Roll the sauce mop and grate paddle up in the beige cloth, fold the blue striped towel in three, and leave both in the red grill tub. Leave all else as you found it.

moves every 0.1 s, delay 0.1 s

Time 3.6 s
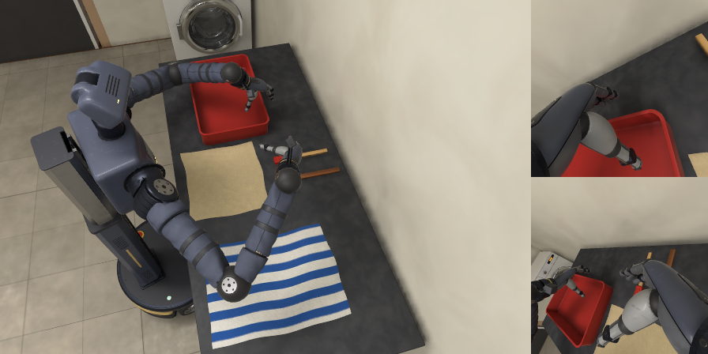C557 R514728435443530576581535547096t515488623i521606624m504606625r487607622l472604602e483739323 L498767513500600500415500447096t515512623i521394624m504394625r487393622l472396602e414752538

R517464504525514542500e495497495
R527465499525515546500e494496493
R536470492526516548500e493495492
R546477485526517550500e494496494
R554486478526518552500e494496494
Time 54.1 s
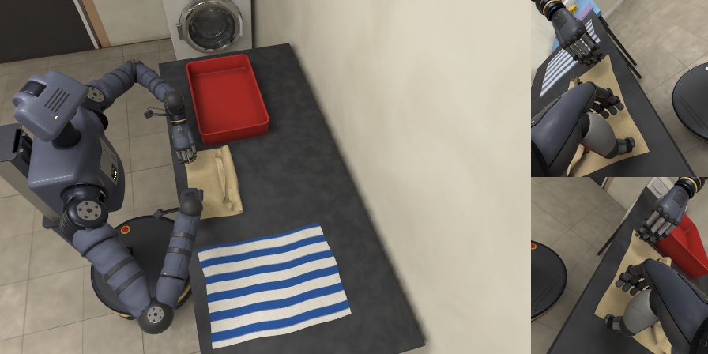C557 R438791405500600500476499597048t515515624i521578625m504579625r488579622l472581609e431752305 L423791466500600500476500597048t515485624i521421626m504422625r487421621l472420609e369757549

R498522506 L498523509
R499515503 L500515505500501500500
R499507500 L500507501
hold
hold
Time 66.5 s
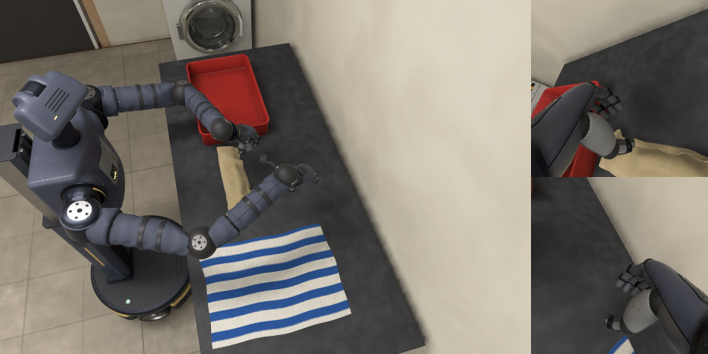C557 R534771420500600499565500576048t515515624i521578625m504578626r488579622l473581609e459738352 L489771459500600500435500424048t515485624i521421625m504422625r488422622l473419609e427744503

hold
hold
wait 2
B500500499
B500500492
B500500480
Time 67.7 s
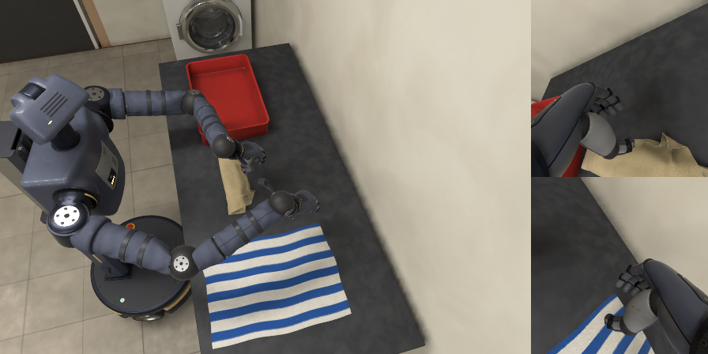C557 R531771384500600499578500562048t515515624i521578625m504578626r488579622l473581609e445738332 L494772431500600500422500438048t515485624i521421625m504422625r488422622l473419609e442744486

R499499499 B498500425
R499499499 B498500423
R499499500501501500500 L499499500500501500500 B498500424
R500500500 B498500428
R500500500500500500500 B498500434
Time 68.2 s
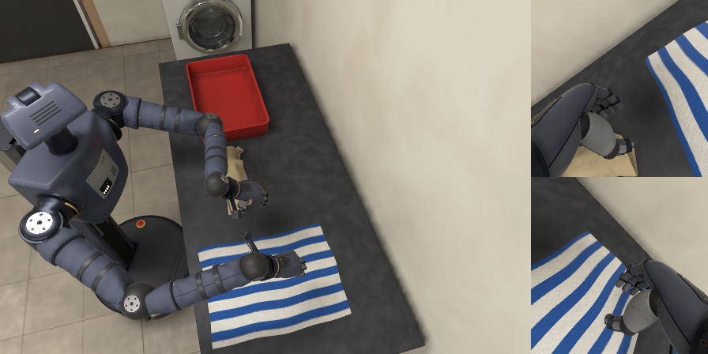C557 R517771339500600500592500540048t515515624i521578625m504578626r488579622l473581609e423738312 L493772394500600501408500460048t515485624i521421625m504422625r488422622l473419609e455744463

B498500442
R500499502 L500500501 B498500452
B498500465
R501499502 L501500502 B499500478
R501500503 B499499491
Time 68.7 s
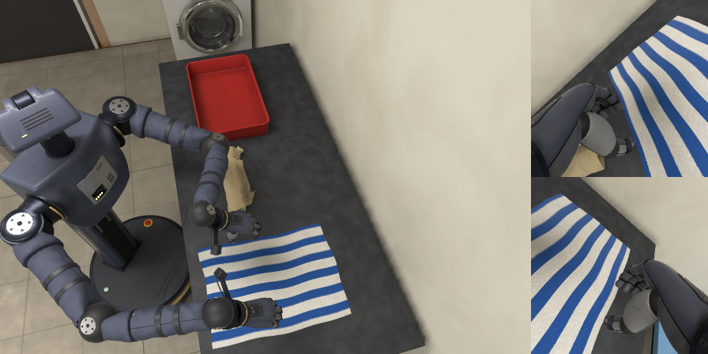C557 R500771310500600500597500523048t515515624i521578625m504578626r488579622l473581609e400738299 L486772368500600501403500477048t515485624i521421625m504422625r488422622l473419609e462744441

R502500503 L501500503500499500500
hold
hold
hold
hold
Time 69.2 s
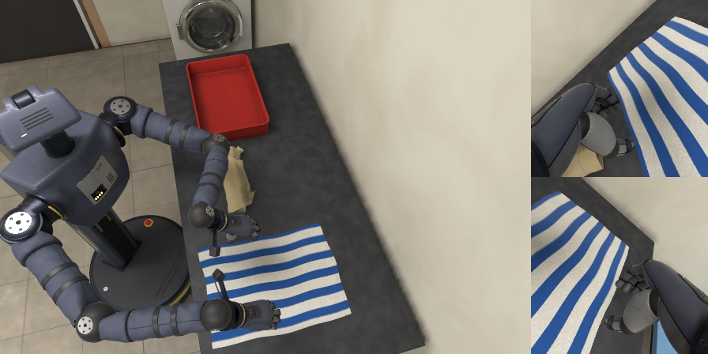C557 R499771309500600500598500522048t515515624i521578625m504578626r488579622l473581609e399738299 L486772368500600501403500477048t515485624i521421625m504422625r488422622l473419609e463744439

hold
L500500500
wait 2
R500521501 L500520501e502499508 B500500500
R500542502 L500541502499501500500e503500512
R500549502 L501547503e501507511
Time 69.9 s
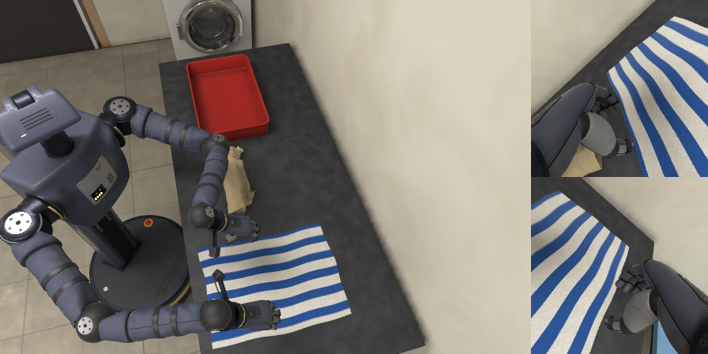C557 R499777310500600500598500522048t515515624i521578625m504578626r488579622l473581609e398743299 L486777368500600501403500477048t515485624i521421625m504422625r488422622l473419609e463744442

R500543501 L500542502
R499537500 L499536502
R499530500 L499530501
R500521500 L500522500
R500515500 L500514500
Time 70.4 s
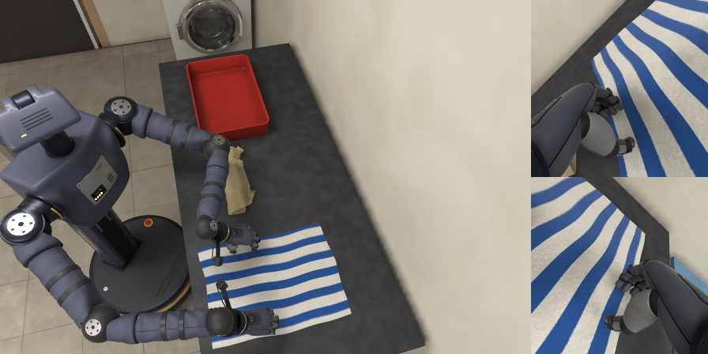C557 R499796310500600500598500522048t515515624i521578625m504578626r488579622l473581609e397750300 L486796368500600500402500478048t515485624i521421625m504422625r488422622l473419609e462751444

R500507500 L500507500
hold
hold
Li501500500
Rt500504500i500496500m500496500r500496500l500497500 Lt500495500i501504500m500504500r500504500l500504500
Rt500505500i500495500m500495500r500495500l500496500 L500502500i500505500m500505500r500505500
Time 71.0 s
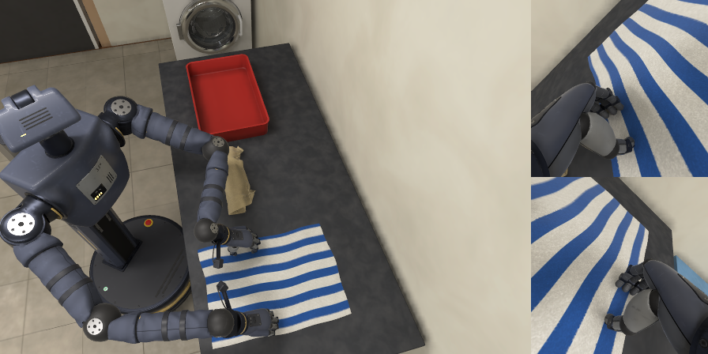C557 R499799310500600500598500522047t515516624i521578625m504578625r488579622l473581609e397752301 L486799368501600500402501478048t515485624i521421625m504422625r488422622l473419609e461753444

R500503500i500495500m500495500r500495500l500496500 Lt500495500i500505500r500505500l500504500
Rt500505500i500495500m500495500r500495500l500496500 Lt500496500i500505500m500505500r500505500l500504500
Ri500495500m500495500r500495500l500496500 Lt500496500i500505500m500505500r500505500l500505500
Rt500505500i500495500m500495500r500495500l500496500 Lt500496500i500505500m500505500r500505500l500505500
Rt500505500i500495500m500495500r500495500l500496500 Lt500496500i500505500m500505500r500505500l500505500
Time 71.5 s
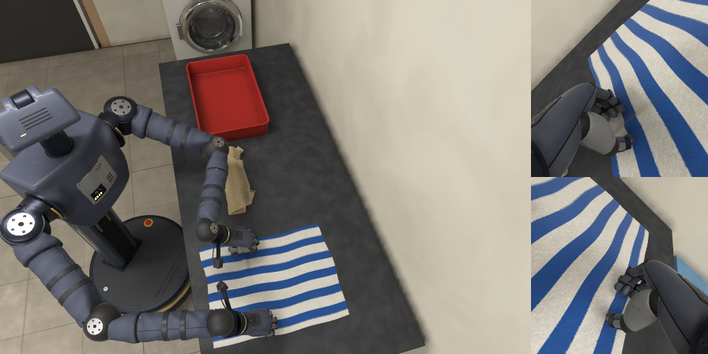C557 R499799310500600500598500522036t515519625i521571625m504571625r488571622l472575609e397752301 L486799368501600500402500478037t515480624i521428625m504429625r488429622l472426609e461753444

Rt500505500i500495500m500495500r500495500l500495500 Lt500495500i500505500m500505500r500505500l500505500
Rt500506500i500495500m500495500r500495500l500495500 Lt500495500i500505500m500505500r500505500l500505500
Rt500506500i500495500m500495500r500495500l500495500 Lt500495500i500505500m500505500r500505500l500505500
Rt501506500i500495500m500495500r500495500l500495500 Lt500495500i500505500m500505500r500505500l500505500
Rt501507500i500494500m500495500r500495500l500494500 Lt500495500i500506500m500505500r500505500l500505500
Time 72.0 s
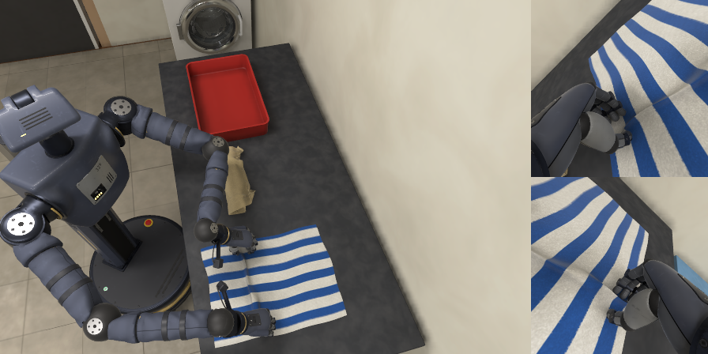C557 R499799310500600500598500522022t514525625i521563626m504562625r488562622l472567609e397752301 L486799368501600500402500478022t515474625i521435626m504437625r488438622l472435609e461753444

Rt500507500i500494500m500495500r500494500l500494500 Lt500494500i500506500m500505500r500505500l500505500
Rt500507500i500494500m500495500r500494500l500494500 Lt500494500i500506500m500505500r500505500l500506500
Rt500508500i500494500m500495500r500494500l500494500 Lt500494500i500506500m500505500r500505500l500506500
Rt500508499i500493500m500495500r500494500l500494500 Lt500494500i500507500m500505500r500505500l500506500
Rt500509499i500493499m500494500r500494500l500494500 Lt500494500i500507500m500505500r500505500l500506500
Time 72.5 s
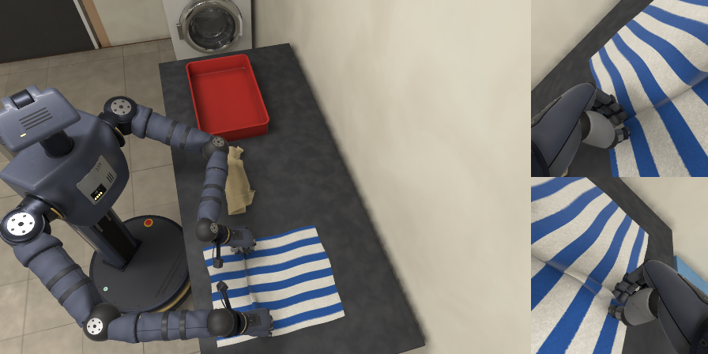C557 R499799310500600500598500522008t515532625i521556626m504555626r488554622l472558610e397752301 L486799368501600500402501478009t515467625i521442626m504444625r488445622l472443609e461753444

Rt501509499i500492498m500494500r500494500l501494500 Lt500493500i500508499m500505500r500505500l501506500
Rt501504499m500494499l501495500 L500503500t500492499i500509497m500506499r500505500l501505500
Rt502518494i499490496m500495497 Lt500494498i500505498m500502499
R500504499t504531487i498484493m501492495 L501502501t501481493i499512496m500505497
Rt506540480i497479490m501489494 L501502501t503469487i498518493m501507496
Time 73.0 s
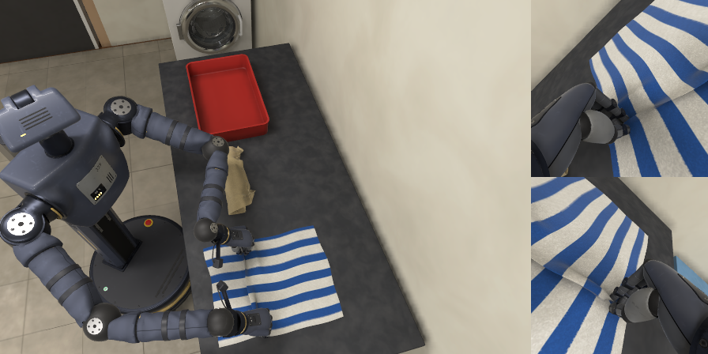C557 R499799310500600500598500522000t514535625i521550625m503550626r488547622l473550610e397752301 L486799368500600500402500478000t516464626i522447626m504449626r487452622l473451610e461753444

Lt504461480i497522489m501510494
hold
L501503500
Li499522490
L500502500
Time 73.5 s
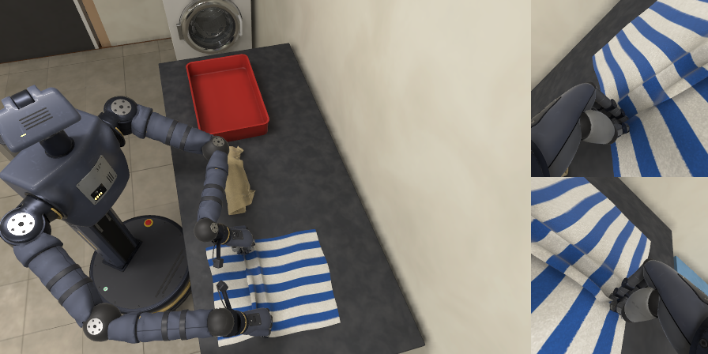C557 R499799310500600500597500522000t514538625i522549625m501550626r488547622l473549610e397752301 L486799369500600500402500478000t516461625i521448626m504448625r488453622l473451610e461753444

hold
R500504499
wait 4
L501503500
hold
hold
L500502500
hold
hold
hold
L501503500
hold
hold
hold
R501490499 L500489500
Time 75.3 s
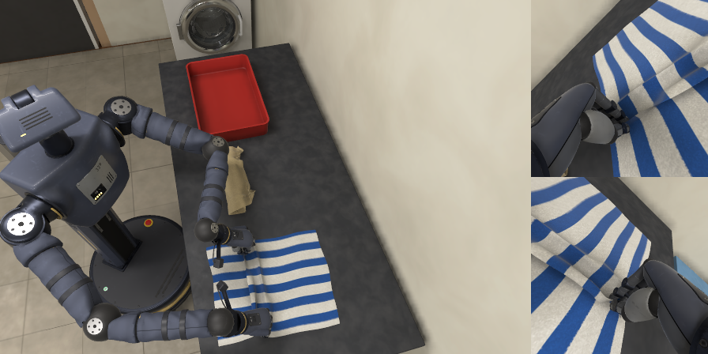C557 R499799310501600500598500522000t515538625i522549625m502550626r488547622l473549610e397752301 L486799368500600500402500478000t516462625i521450626m504448625r488453622l473451610e461753444

R501476499 L500475500501500500500
R500463499501500499500t505537481 L500462500501500498500
R499456500501500497500t505538481m503491495 L499457500501500497500e505476495
R498451500501500495500 L499452499501500496500e507461496
R499449501501500495500 L499449499502500495500e507447497
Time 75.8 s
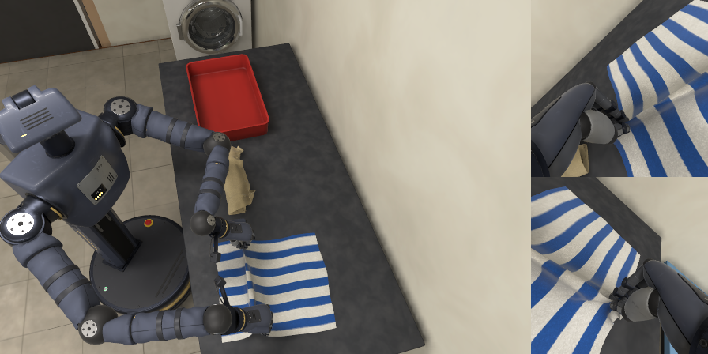C557 R500783310503600501597497522000t515539625i522550625m503548625r488547622l473549610e397747299 L486783368503600501403503478000t516462625i521450626m504448625r488453622l473451610e463746443

R500448500502500495500e497480493 L499447499502500494500e504442497
R500447501502500495500e498478494 L499447499502500495500e500441498
R499446501501500494500 L499447499501500495500e494438497
R498448501501500495500 L499447500501500495500e490441499
R499447500502500495500 L499446499501500494500e485442498
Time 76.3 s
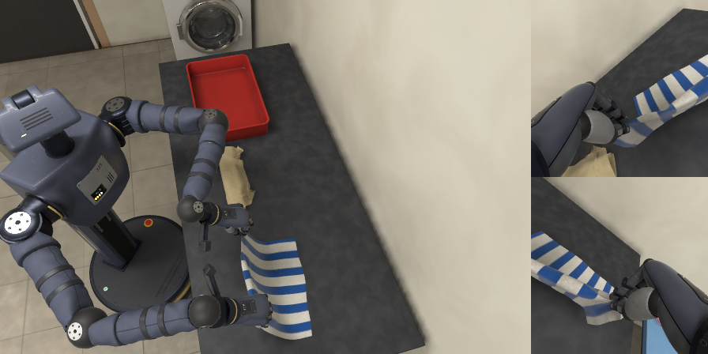C557 R500752310514599503596486522000t515539625i522550626m503548625r488547622l473549610e395734295 L486752368514599503404515478000t516462625i521450626m504449625r488453622l473451610e462709441

R499447500502500494500 L499447499502500494500e481445498
R499447500501500494500 L499447499502500495500e481456498
R499447500501500495500 L499447499501500495500e481462498
R499448502501501495500 L500447500501501494500e480465500
R498448504501502494500 L502448503501502494500e483471503
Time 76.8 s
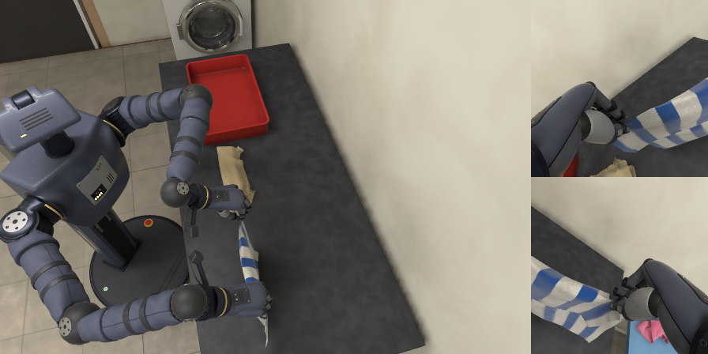C557 R500726310523597506595476521000t515539625i522550626m503548625r488547622l473549610e396724296 L486726367524597506405524479000t516462625i521450626m504449625r488453622l473451610e454689440

R494453509501506494500 L506453509501506495500e490480514
R490459515501511495500 L511460517501511496500e496486528
R486473521500515497500 L516473524501515497500e503495540
R485485526500517499500 L519485528500517498500e507503547
R485493528500518499500 L520493528499518499500e510512549
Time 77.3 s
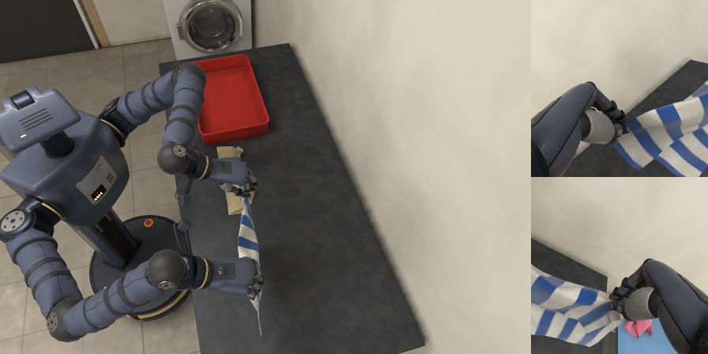C557 R494705319532595500595468501000t515539625i522550626m503548625r488547622l473549610e394713295 L493705376532595501405532500000t516462625i521450626m504449625r488453622l473451610e451680456

R484496528500518500500 L521496526499518499500e510518546
R484496529500519500500i496478489 L521497524500518500500
R484497530500519500500 L520498523500519500500
R484498532500518500500 L519499523500519500500
R485500534500518501500 L519500522500518500500
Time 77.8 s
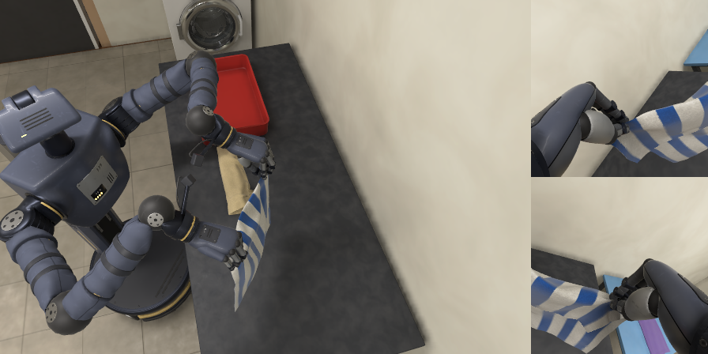C557 R487703333531594490590467472000t515540625i522550626m503548625r488547622l473549610e396708298 L503703388531595491410532529000t515462625i521450626m504449625r488453622l473451610e454687475

R486500535500518501500 L519500520500518500500
R486500535500518501500 L518500518499518500500
R486500536500518501500e513474533 L518499517499518500500
R487499534500517500500e507468533 L517499516500517500500
R492499521500511500500e503478522 L510500510500511500500
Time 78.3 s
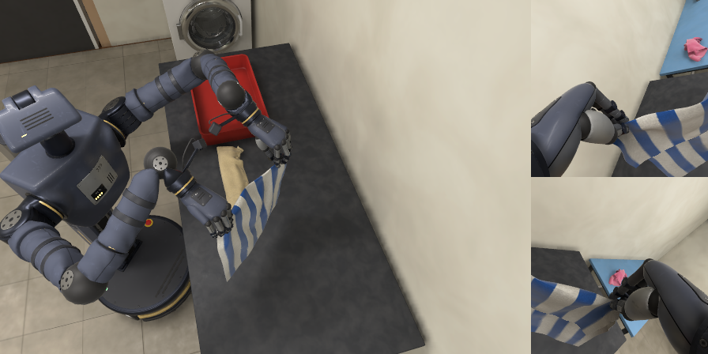C557 R479703351526595481576468443000t515540625i522550626m503548625r488547622l473549610e404699312 L513703397526595481424532557000t515462625i521450625m504448625r488453622l473451610e455697488

R497500507
L499499498
hold
hold
hold
